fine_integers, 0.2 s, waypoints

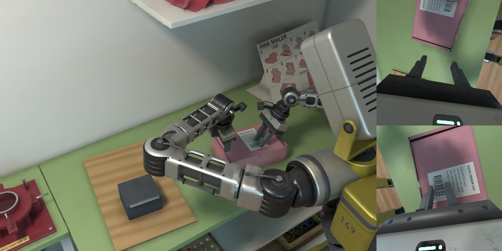R 484 -29 90, 4 50 -87, 100 -5 2, 28. L 455 147 173, 25 -18 -95, -97 -2 -25, 60. Base. Camera -439 636 1060, 72 -29 -63, -39 -92 -2
48374,-2869,8955,-19828,-18949,-5479,2790,45457,14687,17296,-21515,21681,-4779,5966,0,0,0

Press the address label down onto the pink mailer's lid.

48408,-2944,8683,-19808,-18964,-5496,2790,45457,14673,17286,-21504,21677,-4767,5966,53,-2,-5
